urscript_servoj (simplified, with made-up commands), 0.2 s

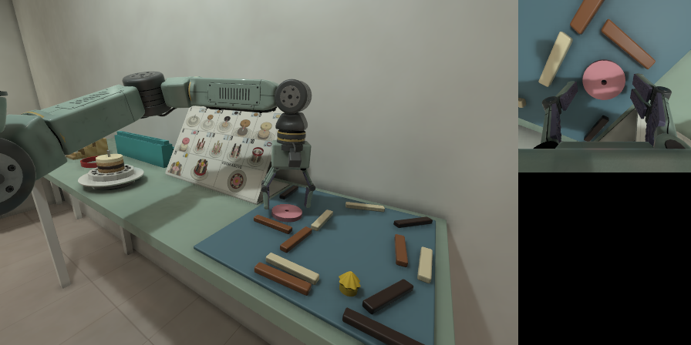R joints -6 107 90 96 73 89 70, 607 -355 43, 0 1 -100, -34 94 1, 88. Torso joints 617. Base. Camera 82 -474 295, 89 33 -32, 35 -94 2
servoj([-0.1126, 1.8611, 1.5661, 1.6832, 1.2806, 1.5482, 1.2245])
rq_move(68)
set_torso([0.617])
set_base([0.000, 0.000, 0.0000])

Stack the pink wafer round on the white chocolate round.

servoj([-0.1137, 1.8585, 1.5681, 1.6853, 1.2847, 1.5433, 1.2241])
set_base([0.000, 0.000, -0.0001])
